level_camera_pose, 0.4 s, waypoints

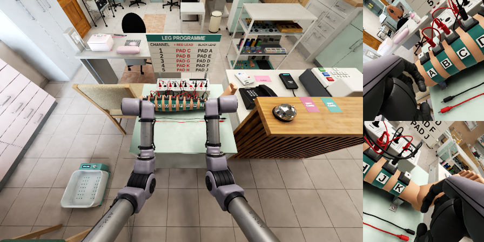R 229 597 419, 14 99 0, 21 -3 98, 8, tips 16 30 109, 22 63 110, 5 43 74, -11 40 66, -27 38 59. L -241 599 405, -14 99 -1, 20 2 -98, 8, tips 15 -30 109, 22 -63 109, 5 -43 74, -11 -40 66, -27 -38 59. Base. Head 0 60. Camera 1570, 0 87 50, 100 0 0
R557649355514599500521497598008t500500500i500500500m500500500r500500500l500500500 L440650351486599499520502402008t500500500i500500500m500500500r500500500l500500500 B500500500 E500500

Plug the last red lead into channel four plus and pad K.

R570670353544590500523489597008i500499500m500500499l500500499 L430670354456590500523511403008l500499499 E501500
